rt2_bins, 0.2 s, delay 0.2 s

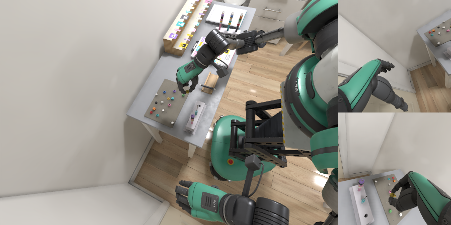R 457 -11 983, -3 8 -100, 90 44 1, 4, tips 15 33 124, 16 59 126, 6 44 66, -10 41 59, -21 41 53. L 356 347 1017, 0 0 -100, -100 0 0, 96, tips 15 12 123, 21 -106 124, 4 -106 125, -13 -107 122, -28 -104 102. Base. Camera 405 320 1537, 17 -36 -92, -97 -22 -10

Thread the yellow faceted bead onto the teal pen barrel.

0 115 139 125 128 128 128 255 128 128 128 128 128 128 128 128 128 128 128 128 128 128 128 128 128 128 128 128 128 0 128 128 128 128 128 128 128 128 128 128 128 128 128 128 128 128 128 128
